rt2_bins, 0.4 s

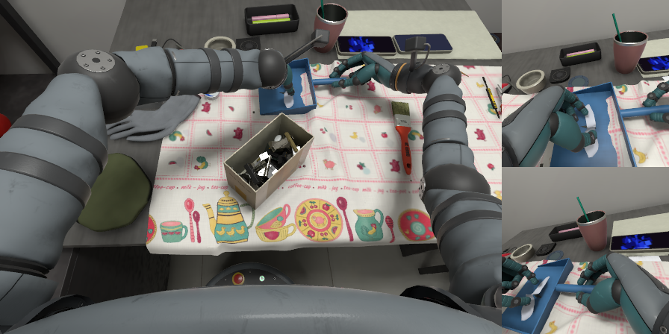R 602 -235 34, 6 79 -61, 100 -7 0, 9, tips 15 35 124, 23 58 125, 6 59 125, -10 43 56, -22 42 51. L 588 -108 36, 13 -43 -89, -96 -29 0, 18, tips 15 -24 124, 15 -70 126, 6 -43 73, -10 -41 66, -21 -39 59. Camera 119 -4 506, 45 -1 -89, -2 -100 0

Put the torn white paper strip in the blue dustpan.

0 128 128 128 128 128 128 255 128 128 128 128 128 128 128 128 128 128 128 128 128 128 128 121 143 173 128 128 128 207 128 128 128 128 128 128 128 128 128 128 128 128 128 128 128
